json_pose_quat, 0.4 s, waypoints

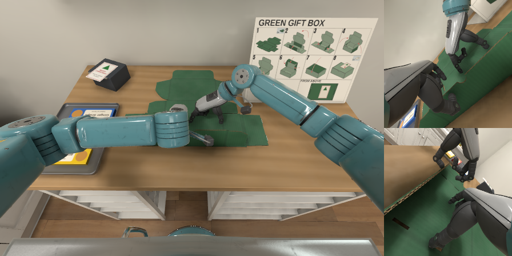R 517 -50 13, 1 1 -100, 5 100 1, 70, tips 17 -12 122, 18 103 125, 6 44 74. L 452 43 56, 13 10 -99, -99 1 -13, 27, tips 17 -18 106, 16 -77 108, 6 -44 74. Base. Head 0 54. Camera 126 0 510, 58 0 -81, 0 -100 0
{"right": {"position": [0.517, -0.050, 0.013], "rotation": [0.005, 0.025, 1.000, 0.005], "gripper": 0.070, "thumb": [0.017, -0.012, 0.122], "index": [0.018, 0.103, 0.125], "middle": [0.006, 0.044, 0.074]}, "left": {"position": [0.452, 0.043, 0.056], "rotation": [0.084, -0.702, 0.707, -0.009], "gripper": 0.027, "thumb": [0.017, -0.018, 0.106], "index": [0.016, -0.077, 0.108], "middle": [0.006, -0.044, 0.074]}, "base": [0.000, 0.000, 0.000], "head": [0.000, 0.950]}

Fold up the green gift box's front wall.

{"right": {"position": [0.514, -0.054, -0.001], "rotation": [-0.001, 0.023, 1.000, -0.001], "gripper": 0.055, "thumb": [0.017, -0.007, 0.123], "index": [0.018, 0.089, 0.128]}, "left": {"position": [0.482, 0.082, 0.039], "rotation": [0.084, -0.703, 0.706, -0.011], "gripper": 0.028, "thumb": [0.016, -0.016, 0.106], "index": [0.015, -0.077, 0.108], "middle": [0.006, -0.044, 0.073]}}
